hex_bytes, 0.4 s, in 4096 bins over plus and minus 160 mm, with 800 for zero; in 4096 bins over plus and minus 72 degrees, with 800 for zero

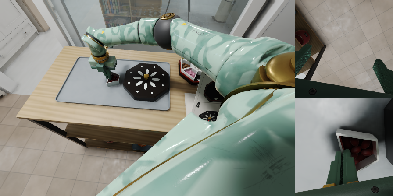R -200 507 445, 0 100 -1, 100 0 -10, 2. L -458 428 -124, 0 100 0, -76 0 -65, 110. Base. Camera 548, 0 85 53, 100 0 0

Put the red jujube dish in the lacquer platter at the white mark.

8037FB796800800800FFF800800800800800800000800800800
